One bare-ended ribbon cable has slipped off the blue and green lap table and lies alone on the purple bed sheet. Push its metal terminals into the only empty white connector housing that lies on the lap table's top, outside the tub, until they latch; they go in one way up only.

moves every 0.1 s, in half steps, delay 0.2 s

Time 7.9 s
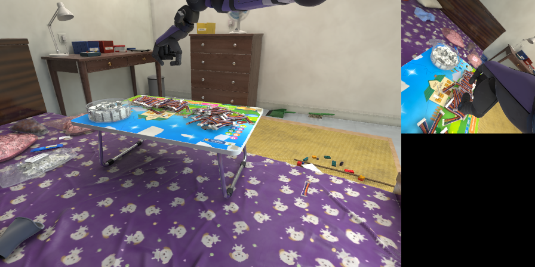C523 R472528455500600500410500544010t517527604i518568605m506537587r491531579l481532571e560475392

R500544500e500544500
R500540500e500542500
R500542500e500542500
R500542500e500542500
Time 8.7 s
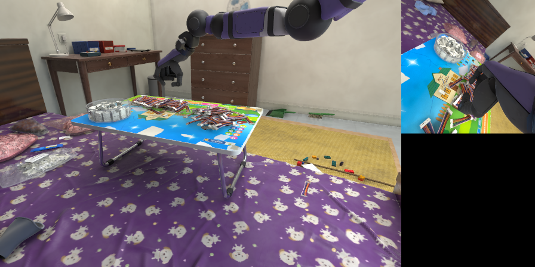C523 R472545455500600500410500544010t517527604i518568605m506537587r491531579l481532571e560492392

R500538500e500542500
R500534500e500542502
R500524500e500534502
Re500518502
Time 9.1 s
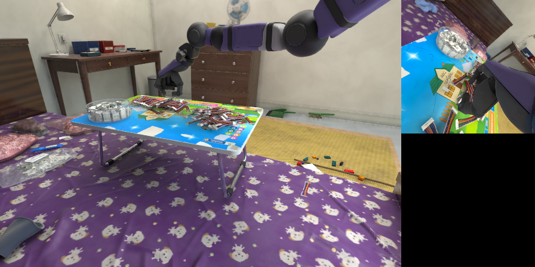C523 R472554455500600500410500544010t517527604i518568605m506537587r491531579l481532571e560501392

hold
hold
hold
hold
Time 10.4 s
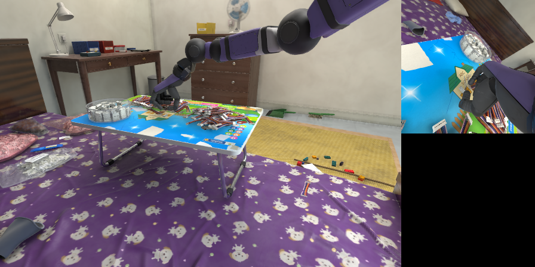C523 R469565447500600500401500515003t518532604i518564604m506536586r491532578l482532570e558499397

R500520500
R500516500
R502516498r500500499
Ri499503502
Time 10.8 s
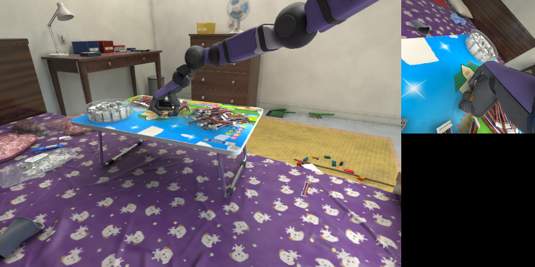C523 R468570447500600500401500512005t518530604i518564604m507537587r492531579l481532571e556496398

Rt500500501i499504503
R506514496498500498500
Ri499505504
Rt500500502i499506504
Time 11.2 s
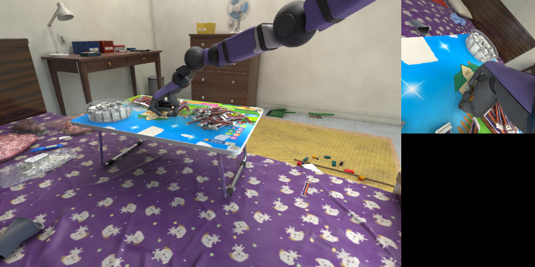C523 R468570447500600501401499512005t518530603i518563603m507537587r492531578l481532571e556496398

R506512496
R506508496i498507505
R504504496t499499502i498508505
hold
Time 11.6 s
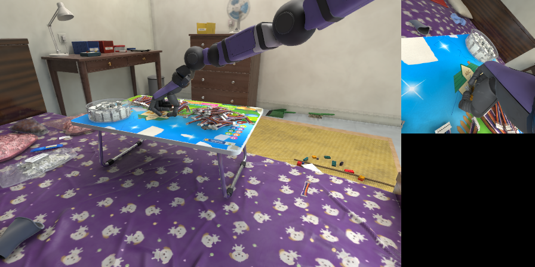C523 R468570447500600500401500512004t518531604i519563603m507537587r492531578l481532571e556495398

Ri498508504
R502506498t500499500
Ri498508504
Rt500505499i500499502
R504506498i500496500
Ri500495499
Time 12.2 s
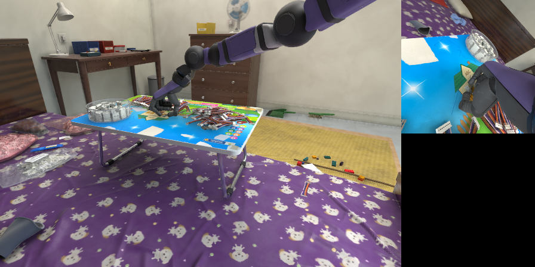C523 R468570447500600500401500512006t517530605i518565605m507537587r492531578l481532571e556496398

Rt500503500i501495499
R506504498i501495499
Ri500496499
Rt500502500i500496499
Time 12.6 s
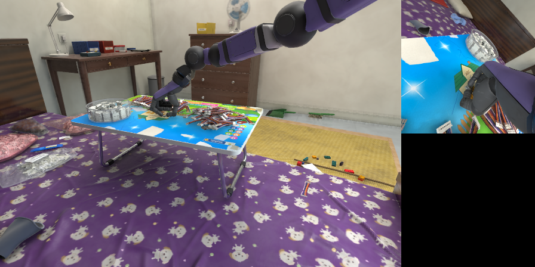C523 R469570447500600500401500512000t517535604i519559604m507537587r492531578l481532571e556496398

Rt500503500i500498500
R500500498t500500499i500498499m500499499l501500499
R498496496t501502498i501497498m500498496r500499496l502500497
R495496488500498500500l502499496
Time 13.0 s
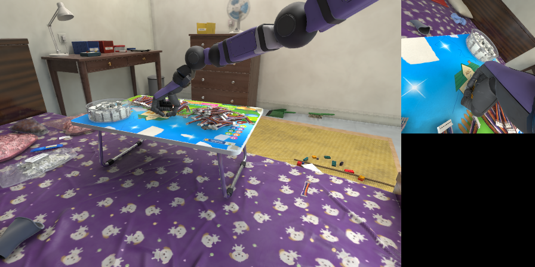C523 R469570447500600500401500512000t517538604i519556604m507537587r492531578l481532571e557496398

R488496477500496500500t501503498i501496498m500498496r500499496l502499496
R479498460500494500500t500503499m500498496r500499496l502499496
R470498446500492500500m500498496r500499496l501499496
R467500437500490500500t500503499i500496498m500499496r500499496l501500496
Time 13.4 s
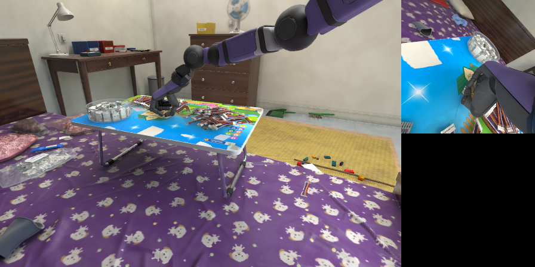C523 R467569443501600500401501511000t518538603i520554602m507534583r492530574l483531566e556498397

R465500437500490500500t500504498m500499496r500499496
R467500439500490500500m500499496r500499496l501500498
R466502441500490500500
R474504452500492500500m500500497r500500496l500501498
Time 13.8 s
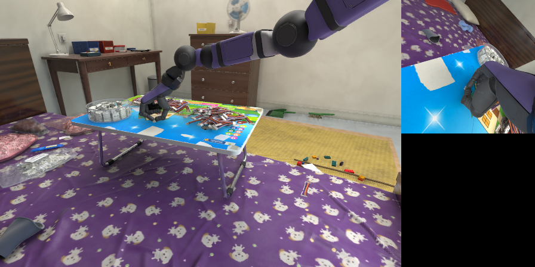C523 R461569431501600500400501504000t518538604i520554603m507533578r492529570l483530562e554501391

R483504467500494500500
R493504483
R498506494m500500498r500500497
hold
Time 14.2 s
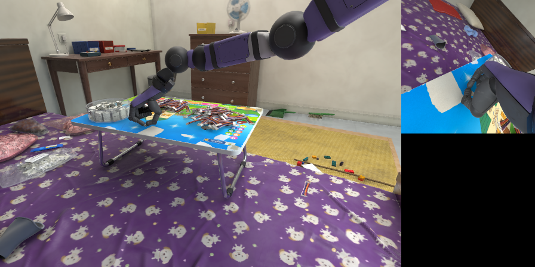C523 R456569422501600500400501499000t518539604i519554603m507533574r492529567l483531559e551502387

hold
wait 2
Rt500502499i501498499
R504502500t500501500i500499500r500500499
Rt500499500i500501500r500500501l500500501
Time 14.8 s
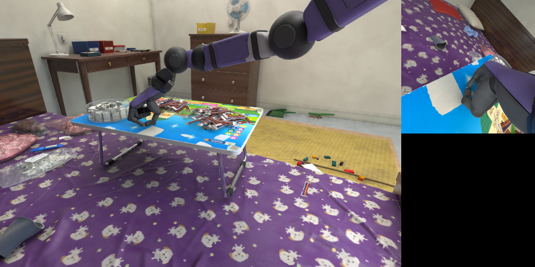C523 R455570422500600500400500499000t518539603i519554603m507533573r492529566l483531559e551502387

Rt500497500i499503500r499500500l500500501
Rt500496500i499504501r500500499l501500500
Rt500493500i499508502m500500502r500500501l500500502
Rt500494500i499509502m500501503r500501504l500500505
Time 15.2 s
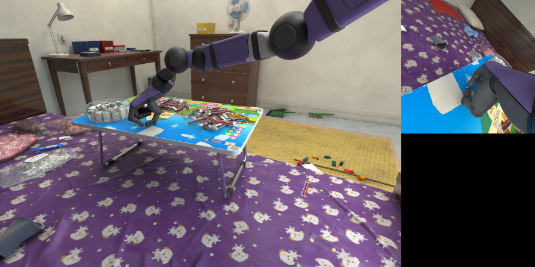C523 R456570422501600500400501499000t518538603i519555603m507533573r492529567l483531559e551502387

Rm500500507r499501506l500500504
Rt500498501m500502509r499501506l500500506
Rr499502505l500501504
Rt500497501i499505501m499503506r500501503
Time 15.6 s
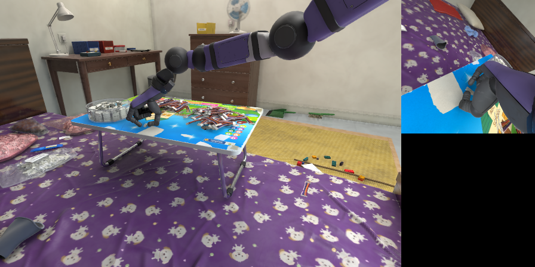C523 R456570422501600500400501499003t518531603i518564605m507533576r492530570l482531562e551502387

R500492500t500497500m499501503r500501503l500501502
R500482498i499505501m500501503l500501502
R508466497500500502500i500501500m500501502r500500502l500501504
R517452493500502504500i500499500
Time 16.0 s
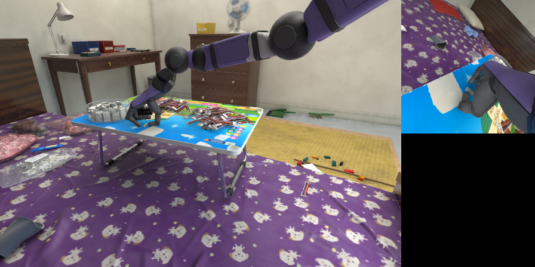C523 R456569422501600500400501499009t518528604i518568605m506535585r491531575l482532566e551502387

R535444491504506504500r500500501l500500502
R551442488506508502500l500500501
R569446485510512503500l500500501
R579452490512514503500
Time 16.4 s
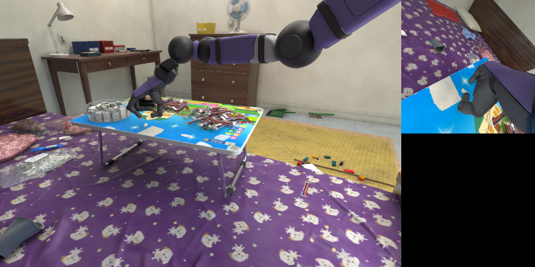C523 R459560421498600501400498500011t518527604i518569606m506536586r491531578l482532569e556508385

R591460487514518503500
R601464488514520503500
R609472486514522505500
R611478487514522505500
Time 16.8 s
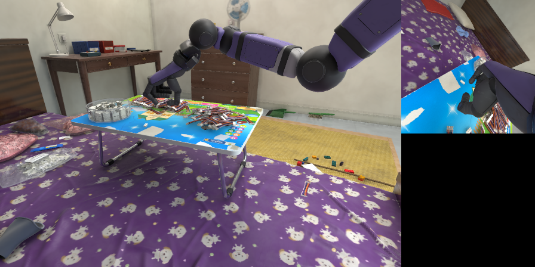C523 R474550419496599510401495510011t518527604i518569606m506536586r491531578l482532570e568520378

R614486483514520505500
R614490481512520507500
R614496477510518507500
R612502473508516507500
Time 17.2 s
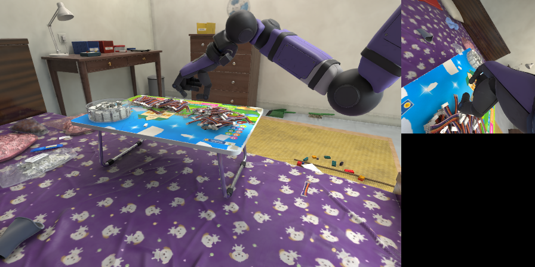C523 R497544416494598521403489524010t518527604i518569606m506536586r491531578l482532570e583530368

R610508472506514506500
R611512470504512504500
R611516470502508504500
R608522472502506504500
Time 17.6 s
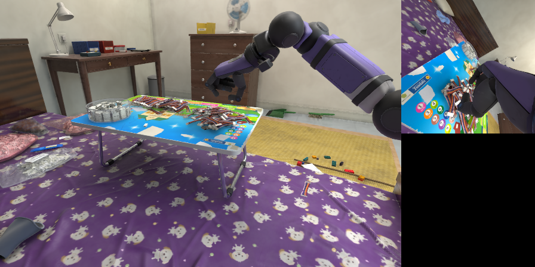C523 R520544411491596527408482534010t518527604i518569606m506536586r491531578l482532570e600537352

R608534474502506502500
R606544478502506502500
R597554491500506500500
R590564505498506500500
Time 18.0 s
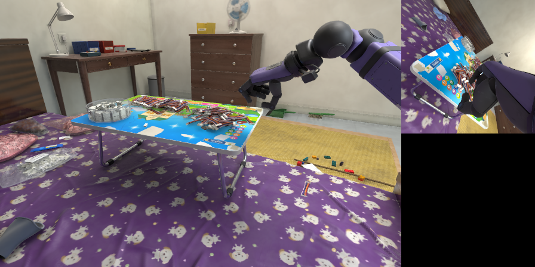C523 R542548406490595529410479539010t518527604i518569606m506536586r491531578l482532570e612538331

R581576516494506498500
R577582522492506495500
R570586527490506495500
R568588529488508495500
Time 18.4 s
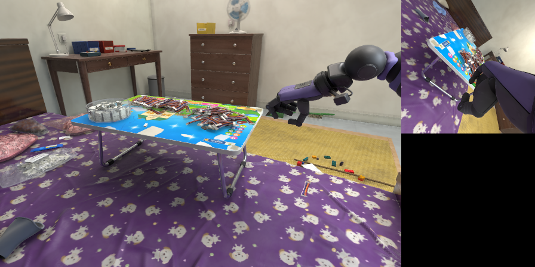C523 R561561405490595528412478542010t518527604i518569606m506536586r491531578l482532570e607535316

R566590527486508495500
R564592527486506495500
R564592525485504493500
R564592523483504493500
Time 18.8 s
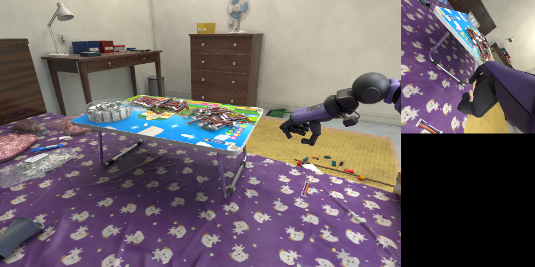C523 R575579411494598521414484548010t518527604i518569606m506536586r491531578l482532570e602536320

R563592519480504494500
R559590515480504494500
R548572508482502495500
R534552503486502497500
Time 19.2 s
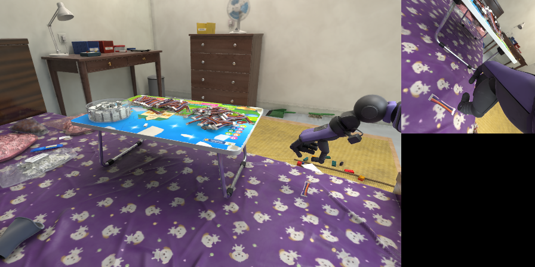C523 R588599415498600510415493552010t518527604i518569606m506536586r491531578l482532570e604538331

R518526501
hold
hold
hold
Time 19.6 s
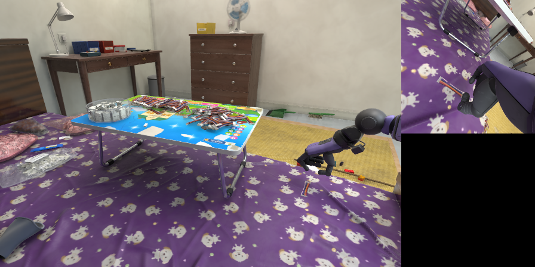C523 R596610416500600500415500553010t518527604i518569606m506536586r491531578l482532570e607538338

R488520493
R481540487500498500500
R474550478
R477546482500498498500
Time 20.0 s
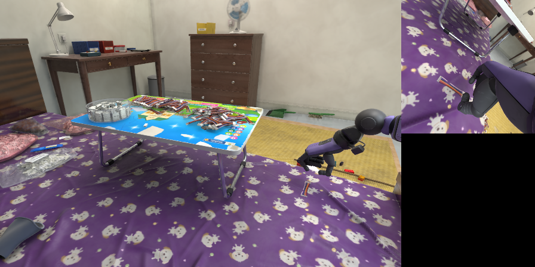C523 R595611416500600500415500553010t518527604i518569606m506536586r491531578l482532570e607538337

R487538489
R494528496
R500520500
R500516500
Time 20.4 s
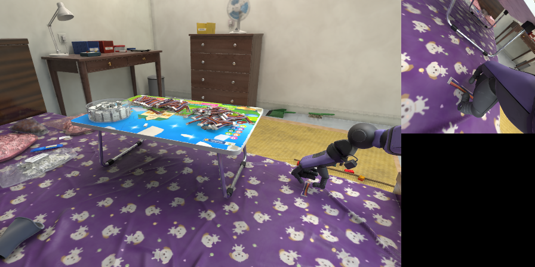C523 R591621412501600500415501552010t518527604i518569606m506536586r491531578l482532570e606538334

R500512500
R500510500
R500508500
hold
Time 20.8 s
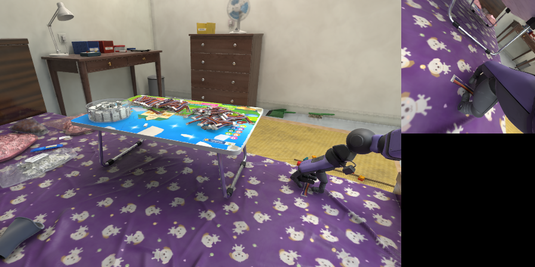C523 R591624412501600500415501552010t518527604i518569606m506536586r491531578l482532570e606538335

hold
R502506498
R502508498
Ri499502502
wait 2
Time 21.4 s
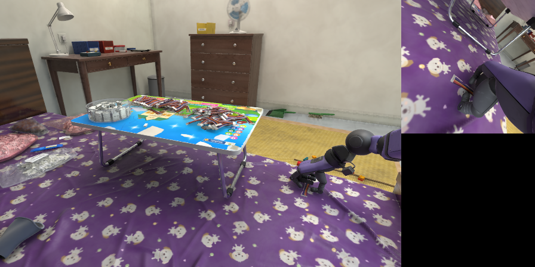C523 R590625412500600500415500552010t518527604i518567604m506536586r491531578l482532570e606538335

Rt500505500i500497501
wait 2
Rt500503500i500497501
Ri500497501
Ri500497501
Rt500502501i500497501
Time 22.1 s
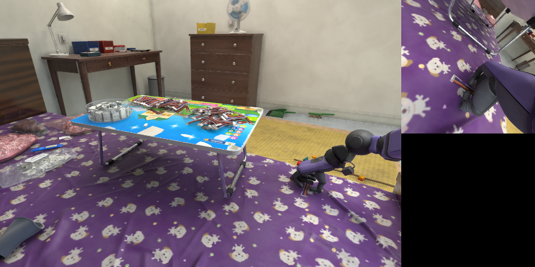C523 R591625413500600500415500552003t518532604i518564603m506536586r491531578l482532570e606538335

Rt500503501i500497501
Rt500503501i500497501
Rt500503500
Rt500503498i500497499r500500499
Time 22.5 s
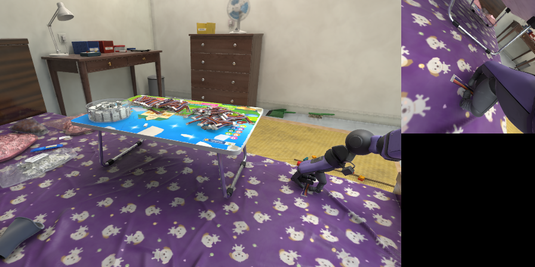C523 R591625412501600500415500552000t518534604i519560603m506536586r491531578l482532570e606538335

Rt501511494i502490494m500499496r500499496l501499497
R500506496t502516490i503485490m500498496l502499496
Rt502515492i503486492m500498496r500499496
Rm500498496r500499496l502500496
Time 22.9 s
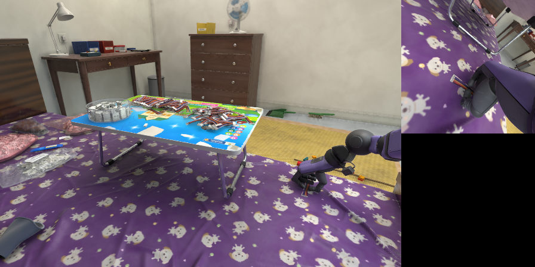C523 R591625412501600500415500552000t518536603i519558603m506536585r491531577l482532568e606538335

Rt501513492i502487492m500498496r500499496l501499496
Rt501512493i502488493m500499496r500499496
Ri502489493m500499496r500499496l501499496
Rt500510494i501490494m501499496r500499496l501500496
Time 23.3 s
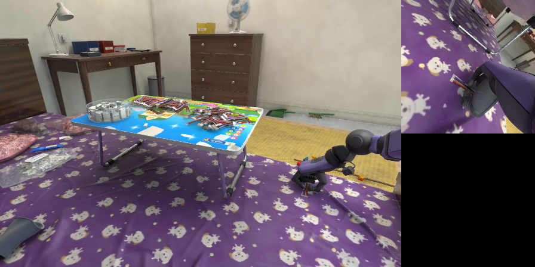C523 R591625413501600500415500552000t518536604i520558603m506533580r492530572l483531563e606538335

R498504494t500509495i499491495m501499496r500499496
R498500494m500499496r500499496l500500498
R498494494m500499496r500500496l500500498
R500488498t502508495i501492495m500500497r500500496
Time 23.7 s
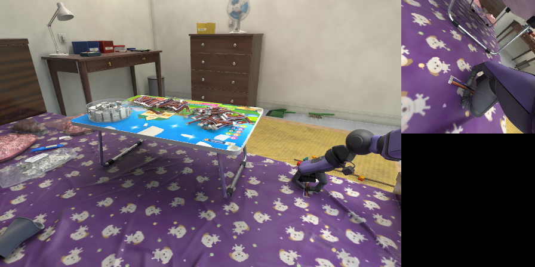C523 R591625412501600500415501552000t518537604i521558603m507532575r492528568l484530559e606538335

R500482500m500500497l500501499
R500478500t501507495i502493496m500501498r500500497
R500476500
R500478502t500506496i500494497r500501498
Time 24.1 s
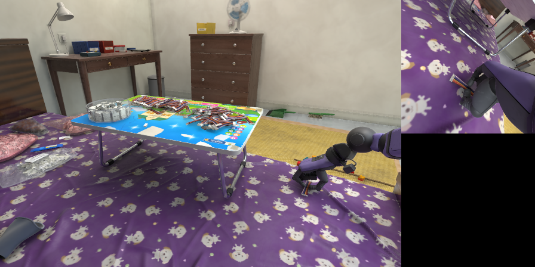C523 R591622412501600500415501552000t518536604i520558603m507532571r492528565l483531556e606538334

R500484500
hold
Rt501506496
hold
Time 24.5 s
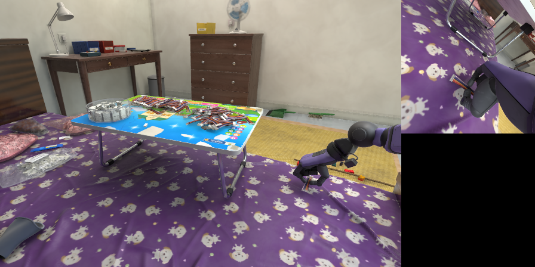C523 R591618412501600500415501552000t518536604i519559604m507533570r492529564l483531556e606538333

R502500502
R498488504502504502500
R490466505504510506500
R479438506505518510500
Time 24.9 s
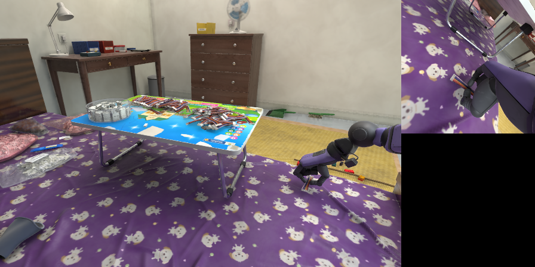C523 R591618412501600500415501552000t518536604i519559604m507533570r492529564l483531556e606538333

R471416506505526514500
R462402501505528516500
R454398492503526518500
R449400484501522518500
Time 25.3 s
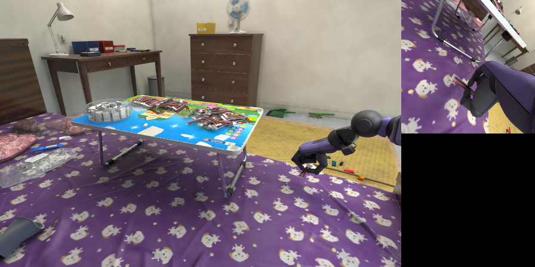C523 R586604413493600504423492564000t518536604i519559604m507533570r492529564l483531556e603537328

R447402480499522516500
R444404476499520514500
R440406471499518514500
R438410473499518512500
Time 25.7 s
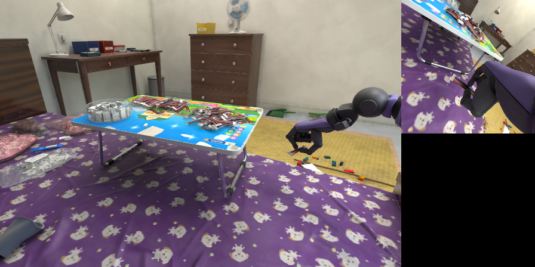C523 R576584410483598506436484575000t518536604i519559604m507533570r492529564l483531556e601535318

R437410479499516510500
R441416485501514508500
R448426496504510506500
R454442502506508504500
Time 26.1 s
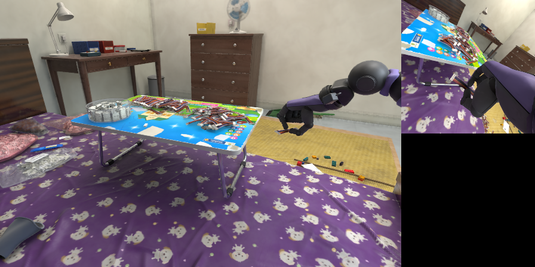C523 R563565405477597508446481582000t518536604i519559604m507533570r492529564l483531556e606532307

R457450511
R457460513504504502500
R454466519504502504500
R453474514
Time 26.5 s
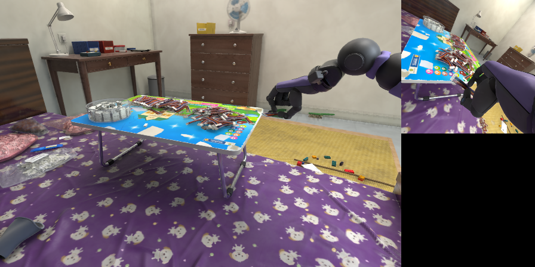C523 R554553406475596511451478584000t518536604i519559604m507533570r492529564l483531556e619532309

R451476516502500504500
R445480514t500505497
R441484513500500504500
R435488511
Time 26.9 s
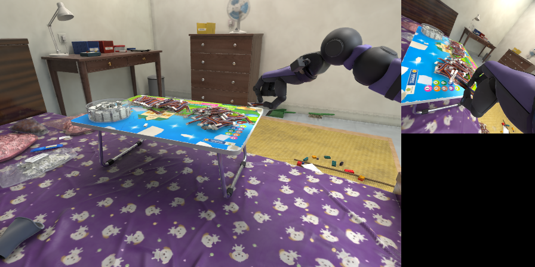C523 R543548410473595513452475584000t518536604i519559604m507533570r492529564l483531556e624535320

R429492511498500504500
R421494506
R417496506498502502500
R408498503496502502500
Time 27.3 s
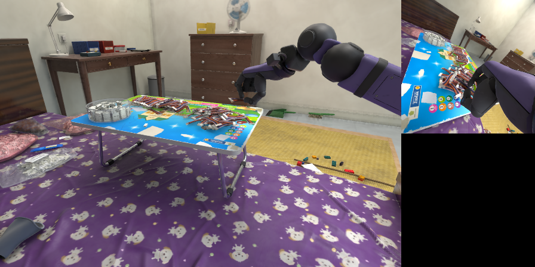C523 R530546411470595511452475584000t518536604i519558604m507533570r492529564l483531556e618538333

R398500500494504500500
R392502502494508496500
R385500503495510492500
R387504511493514487500
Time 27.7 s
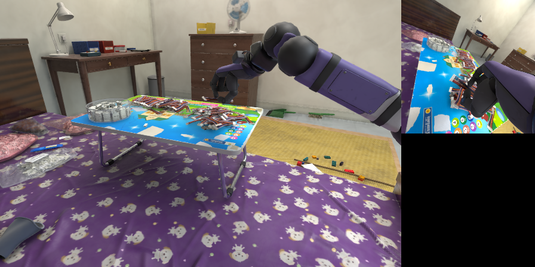C523 R510545412470595509454477586000t518536604i519558604m507533570r492529564l483531556e600538344

R392508520491516485500
R401514531491516481500
R417524540492516479500
R435536543490516479500
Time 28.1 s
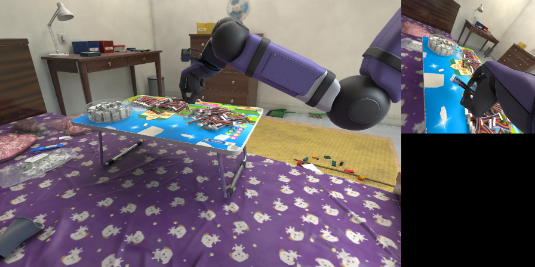C523 R488547414480598507461485591000t518536604i519558604m507533570r492529564l483531556e571530351

R452552544488516479500
R469556538487514481500
R484550525489510485500
R495536512493504491500
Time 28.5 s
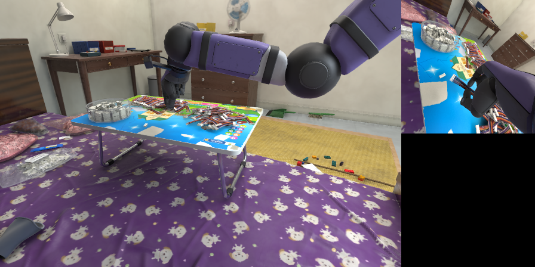C523 R475555423495600501470498595000t518536604i519558604m507533570r492529564l483531556e551516357

R502522504
R502510502
hold
hold
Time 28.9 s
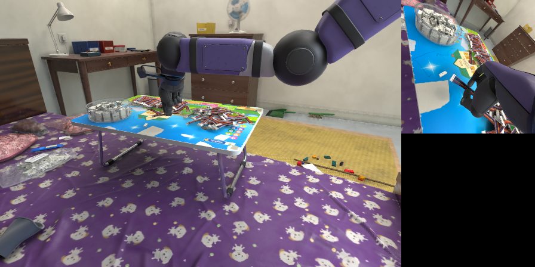C523 R474561425500600496472504596000t518536604i519558604m507533570r492529564l483531556e546511361

hold
R496512500500502498500
R490524497
R486530497500500496500
R490530497
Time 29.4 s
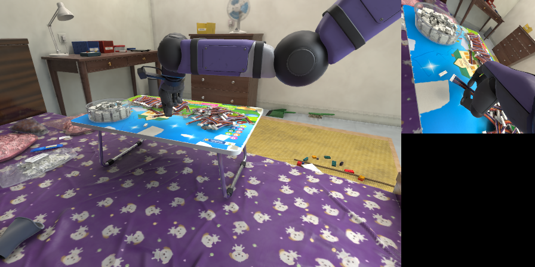C523 R474562425501600496473504596000t518536604i519558604m507533570r492529564l483531556e546511361

R492526499500500498500
R492520501
R494514500
hold
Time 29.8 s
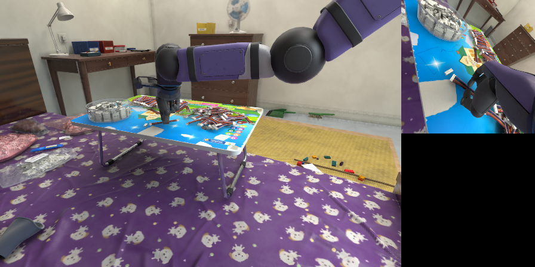C523 R472568425503600497473504596000t518536604i519558604m507533570r492529564l483531556e545510361

hold
hold
R500500502
hold
